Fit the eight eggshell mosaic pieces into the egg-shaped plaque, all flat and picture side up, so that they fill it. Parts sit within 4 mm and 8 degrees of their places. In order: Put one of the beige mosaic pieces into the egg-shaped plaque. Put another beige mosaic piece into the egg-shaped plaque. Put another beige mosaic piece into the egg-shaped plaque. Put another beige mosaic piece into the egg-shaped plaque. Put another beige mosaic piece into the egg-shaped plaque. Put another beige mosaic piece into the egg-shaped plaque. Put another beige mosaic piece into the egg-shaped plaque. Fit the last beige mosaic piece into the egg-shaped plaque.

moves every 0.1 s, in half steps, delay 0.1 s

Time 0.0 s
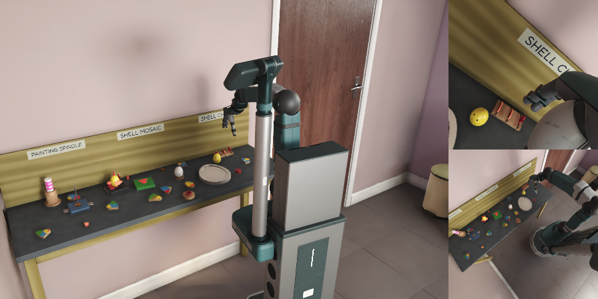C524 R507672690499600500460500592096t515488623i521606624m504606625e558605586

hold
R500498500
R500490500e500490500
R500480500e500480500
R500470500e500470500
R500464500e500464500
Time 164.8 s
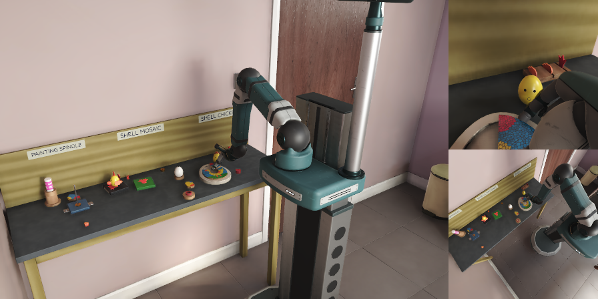C524 R489720688439578514522500598025t515520625i515574626m507545564e527595634

R501506499
hold
hold
hold
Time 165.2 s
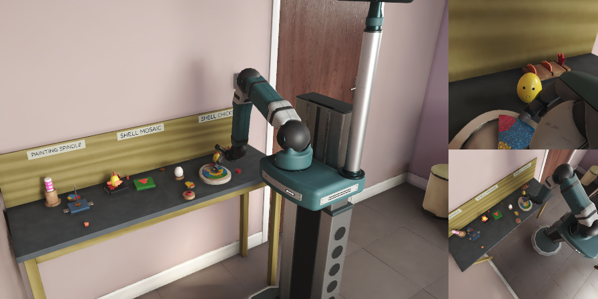C524 R489721688439578513521500598025t515520625i515575626m507545564e527596634

R499498501
R497500503
hold
hold
hold
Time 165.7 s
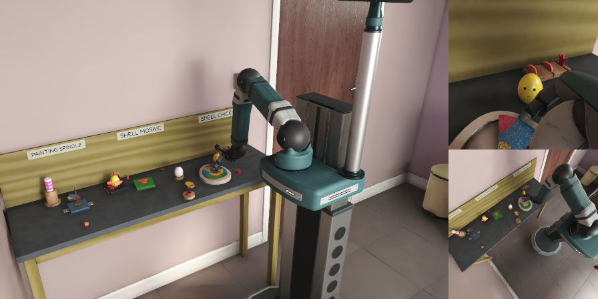C524 R489721688439578513521500598025t515520625i515575626m507545564e527596634

Rt500504499i500496499
Rt501500500i500499500
Rt500498500i500502500
Rt500498500i500503500
Ri500502500
Rt500499500m500500501
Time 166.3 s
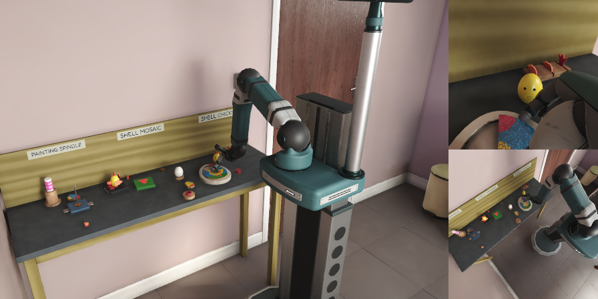C524 R489721688439578513521500598028t515518625i515577626m507545564e527596634

Ri500499500m500499505
Rm500499507
Rm500499507
hold
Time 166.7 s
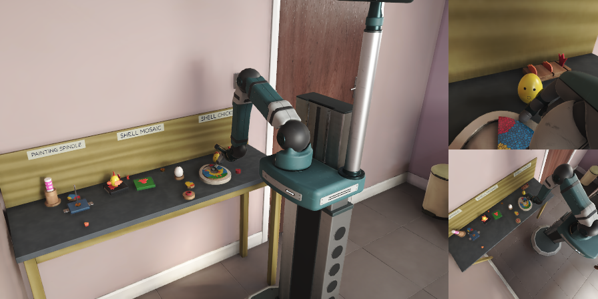C524 R489721688439578513521500598028t515517625i515577626m507544569e527596634

Rm499500503
R500500500503498500500
R499500501510496499500
R500502503511494497500
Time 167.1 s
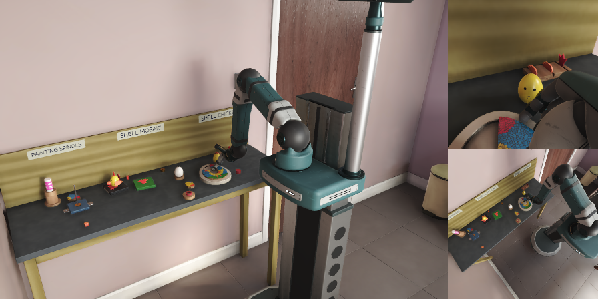C524 R489721688439578514521499598028t515517625i515577626m506543574e527596634

R501502504
R503498503
R501492499t500501500
R499484499
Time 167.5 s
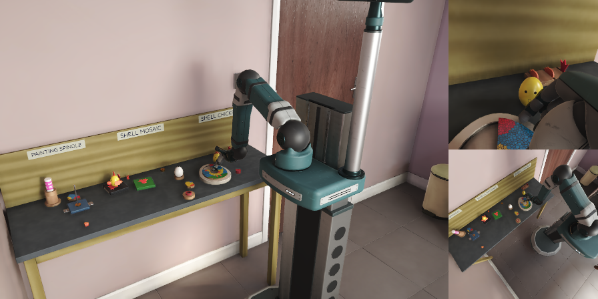C524 R489721689440578516519494598029t515517625i515577626m506543574e527597635

R496476498
R493472498
R487472498500498500500
R479472498500496500500
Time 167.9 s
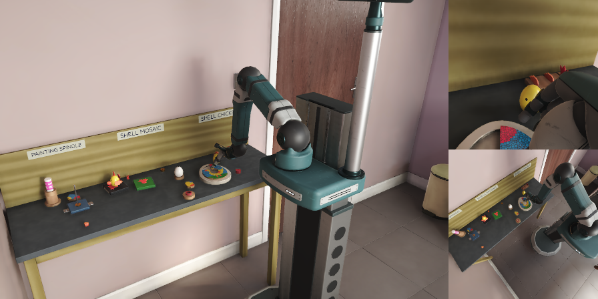C524 R488716689439578516518494598028t515517625i515577626m506543574e527593633

R468472498499496501500
R456464498499494501500
R444456496499492501500
R438452496499490501500
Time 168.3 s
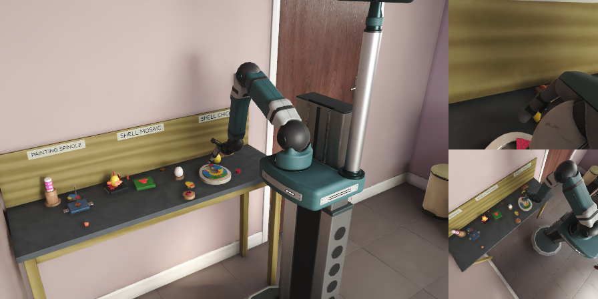C524 R482710688438578513515495599028t515517625i515577626m506543574e525588629

R436452494499490501500
R438450496499492501500
R438450496497492503500
R446458496499494501500
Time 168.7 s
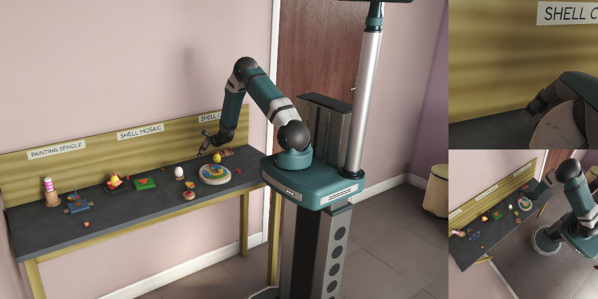C524 R468699687437577508508496600028t515517625i515577626m506543574e523582623

R460470496499494501500
R475480497
R489492497
hold
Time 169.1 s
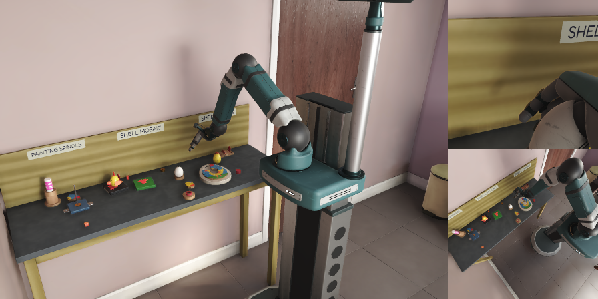C524 R459692686436577505504497600028t515517625i515577626m506543574e521578619

hold
R500500500
B502500500
B508500500
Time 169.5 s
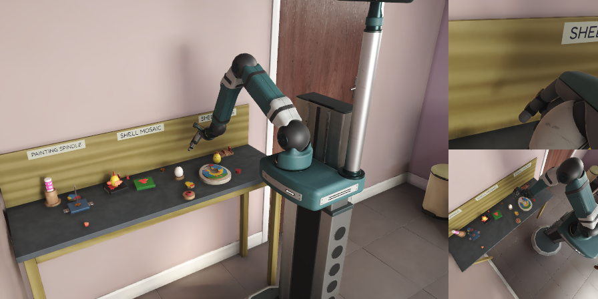C524 R459692686436577505504498600028t515517625i515577626m506543574e521578619

B517500500
B527500500
B536500500
B544500500
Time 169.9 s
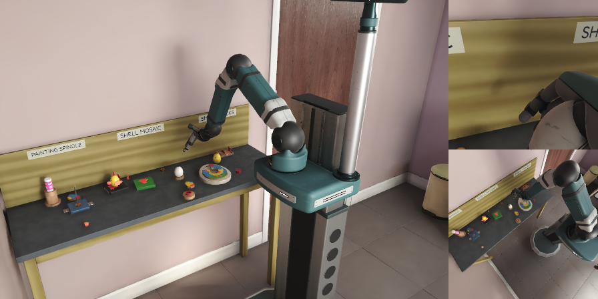C524 R452692681436577505504498600028t515517625i515577626m506543574e515578615

B550500500
B556500500
B561500500
B565500500
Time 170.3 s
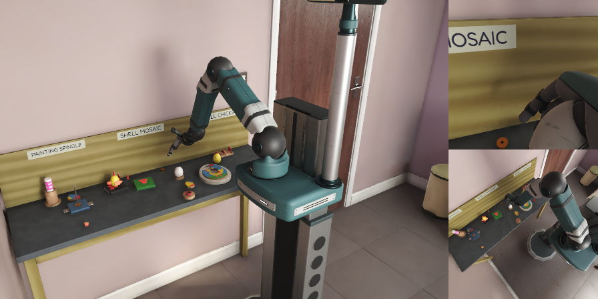C524 R433692669436577505504498600028t515517625i515577626m506543574e498578604

B568500500
B570500500
B570500500
B569500500
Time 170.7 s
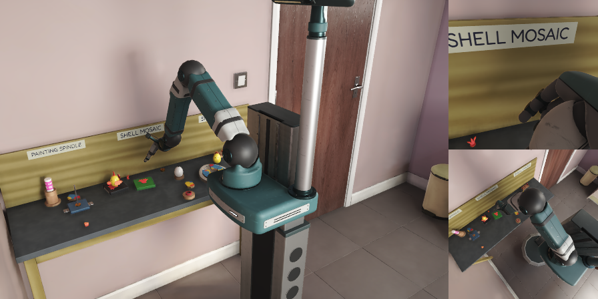C524 R408692652436577505504498600028t515517625i515577626m506543574e473578588

B567500500
B563500500
B558500500
B552500500
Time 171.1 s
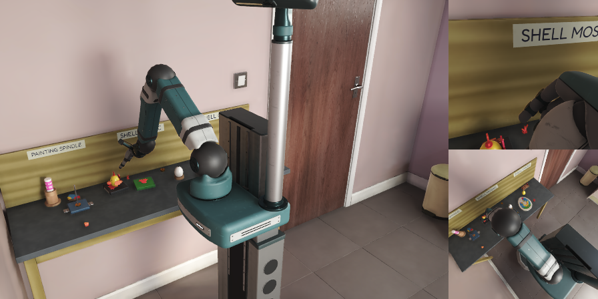C524 R384692637436577505504497600028t515517625i515577626m506543574e449578572

B546500500
B538500500
B530500500
B521500500
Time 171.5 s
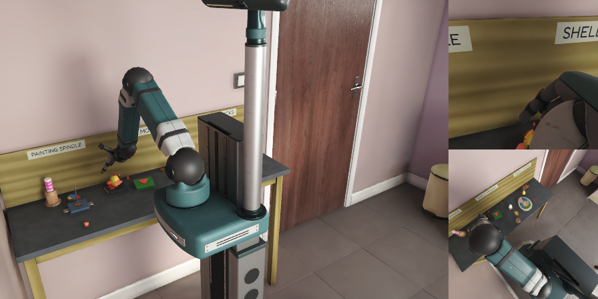C524 R368692626436577505504497600028t515517625i515577626m506543574e432578561

B512500500
hold
hold
hold
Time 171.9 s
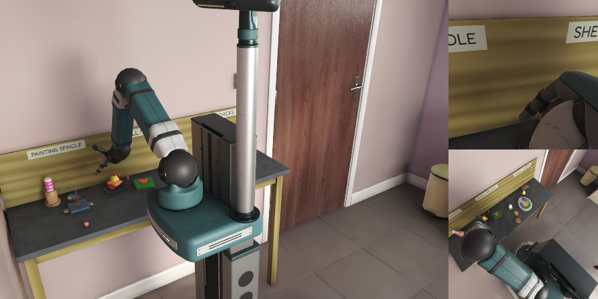C524 R364692624436577505504497600028t515517625i515577626m506543574e426578557

hold
hold
hold
R483520500500498500500t500497500i500502500
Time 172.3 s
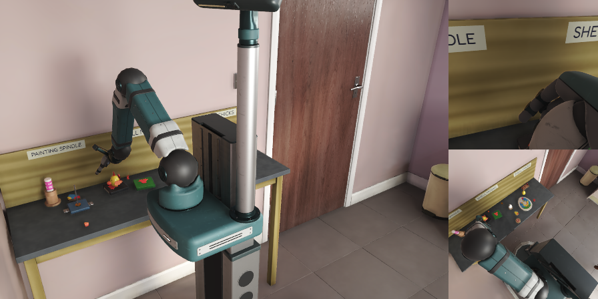C524 R364692624436577505504498600028t515517625i515577626m506543574e427578558

R465544498499496501500
R451560498499494501500
R445568497497494500500
R445570497497494500500
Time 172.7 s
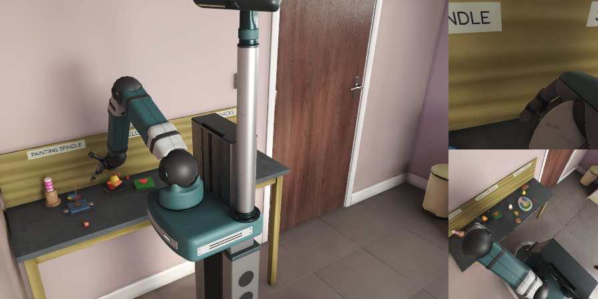C524 R356702624436576502501499600031t515515625i515578626m506543574e422586560

R446568496500494500500
R458556496500494500500
R469540497
R484520498
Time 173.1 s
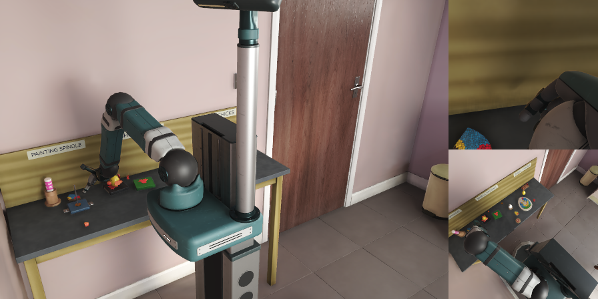C524 R346715622436577498496500600031t515515625i515579626m506543574e414600562

hold
R500498500500500500500
hold
R497500500
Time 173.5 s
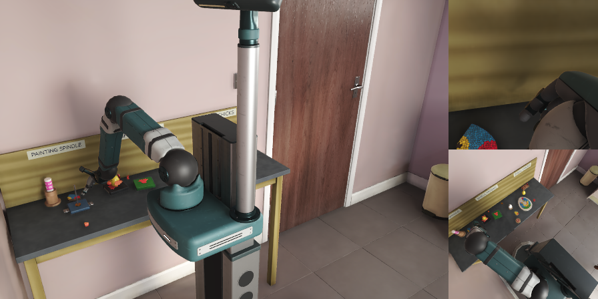C524 R345717622436576497496500600031t515515625i515579626m506543574e413603562

R482502498501498501500
R463504496500496503500
R448508495500496503500
R442510495500494503500
